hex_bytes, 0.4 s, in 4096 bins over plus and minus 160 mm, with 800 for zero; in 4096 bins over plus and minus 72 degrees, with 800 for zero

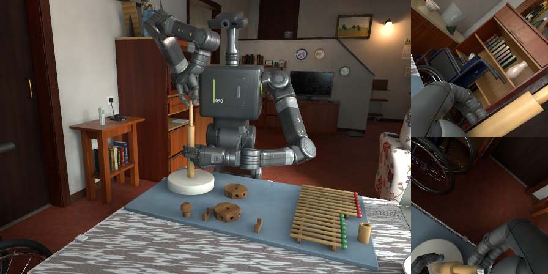R -51 138 1057, 23 97 -11, -89 25 38, 7, tips 15 36 124, 23 57 125, 5 57 125, -10 43 56, -22 42 51. L -47 308 1053, -67 -1 75, 75 0 67, 42, tips 15 -18 124, 23 -75 125, 6 -75 125, -10 -40 66, -22 -40 59. Base. Camera 476, 0 24 97, 100 -1 0

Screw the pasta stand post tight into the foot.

8068057FF8028087FEF487DA75A83381385B81B7FD84B81B800800800800800800800800800800800800916800800800800800800800800800800800800800800800800800800
